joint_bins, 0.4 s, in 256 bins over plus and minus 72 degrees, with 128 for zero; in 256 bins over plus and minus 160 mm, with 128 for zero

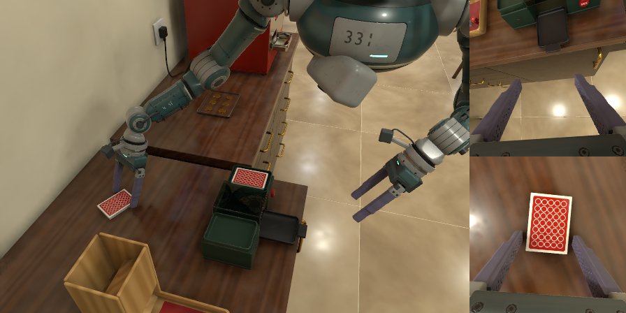R joints -2 33 32 49 -138 48 -27, 240 -539 17, 36 -18 -92, -46 -89 -1, 75. L joints -20 24 -17 129 39 -75 114, 216 63 139, 21 -55 -81, -97 -1 -25, 80. Torso joints 698. Camera 788 -61 733, -73 -21 -66, -27 96 0

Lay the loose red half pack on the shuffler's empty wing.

128 128 128 128 128 128 128 188 128 128 128 128 128 128 128 255 128
